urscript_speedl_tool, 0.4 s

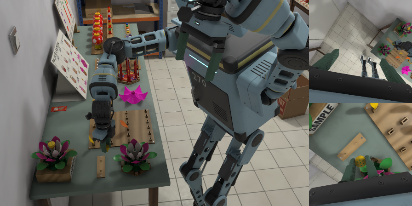R -213 993 1041, 0 100 -1, 38 1 92, 26. L 97 396 705, -18 98 -11, -52 0 85, 110. Base. Camera 1084, 0 59 81, 100 0 0

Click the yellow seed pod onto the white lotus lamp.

speedl(in_tool([-0.216, 0.074, -0.107, 0.00, 0.00, 0.00]), a=5) # right
rq_move(255) # right
speedl(in_tool([0.000, 0.000, 0.000, 0.00, 0.00, 0.00]), a=5) # left
rq_move(0) # left
set_base([0.000, 0.000, 0.000])
